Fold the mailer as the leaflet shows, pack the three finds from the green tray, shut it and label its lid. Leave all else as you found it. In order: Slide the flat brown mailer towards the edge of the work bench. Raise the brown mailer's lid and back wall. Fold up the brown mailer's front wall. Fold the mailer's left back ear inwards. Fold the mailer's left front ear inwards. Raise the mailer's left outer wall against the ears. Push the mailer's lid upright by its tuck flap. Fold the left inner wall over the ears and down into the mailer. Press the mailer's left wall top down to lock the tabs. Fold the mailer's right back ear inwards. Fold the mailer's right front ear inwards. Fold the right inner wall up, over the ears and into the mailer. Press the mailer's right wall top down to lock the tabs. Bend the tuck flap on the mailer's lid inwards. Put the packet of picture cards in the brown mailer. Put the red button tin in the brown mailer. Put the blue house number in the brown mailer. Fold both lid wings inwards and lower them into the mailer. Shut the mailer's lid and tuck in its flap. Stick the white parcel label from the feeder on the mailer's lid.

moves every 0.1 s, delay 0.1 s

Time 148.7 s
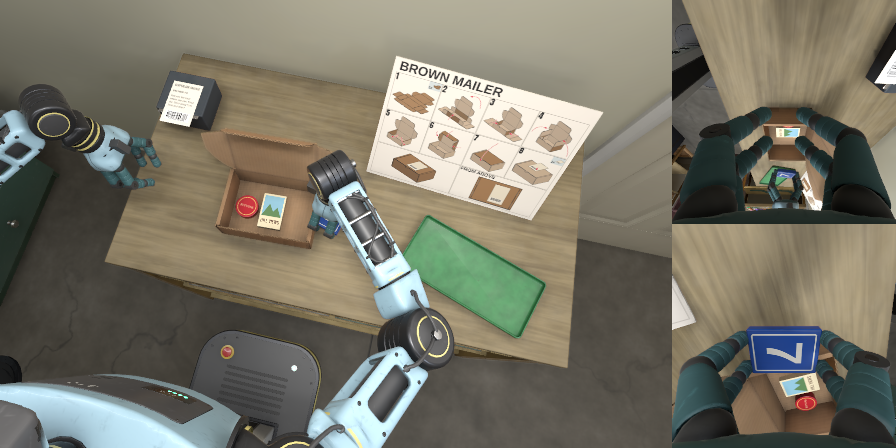C574 R495728322500600500460500408071t519457631i519544631m481543631r481457631e529676253 L403707337530595494519500598025t519520631i519479631m481479631r481521631e332665287

R450500512500477500500
R455503512500482500500
R462507512
R475518509501494501500
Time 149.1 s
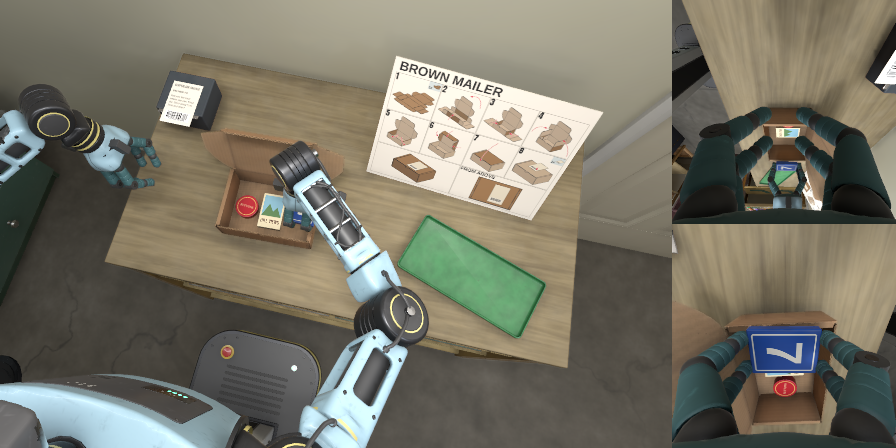C574 R480729326500600499481499402071t519457631i519544631m481543631r481457631e520676261 L403707337530595494519500598025t519520631i519479631m481479631r481521631e332665287

R487529504
R496537500
R500540498
R501537498
